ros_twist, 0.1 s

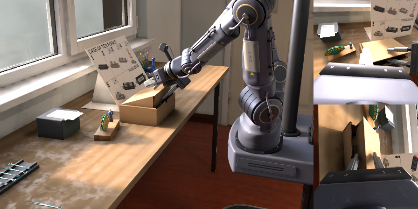R 475 0 106, 58 52 -63, 72 3 69, 43. L 475 129 177, 82 -30 -49, -32 -95 3, 0. Base. Camera -42 1397 553, 34 -89 -32, -94 -35 -1

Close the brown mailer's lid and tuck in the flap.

right_twist: {linear: {x: 0.007, y: 0.000, z: 0.001}, angular: {x: 0.02, y: -0.01, z: -0.03}}
right_gripper: {position: 0.042}
left_twist: {linear: {x: 0.017, y: -0.142, z: -0.045}, angular: {x: 0.22, y: 0.28, z: -0.50}}
left_gripper: {position: 0.000}
cmd_vel: {linear: {x: 0.000, y: 0.000}, angular: {z: 0.00}}
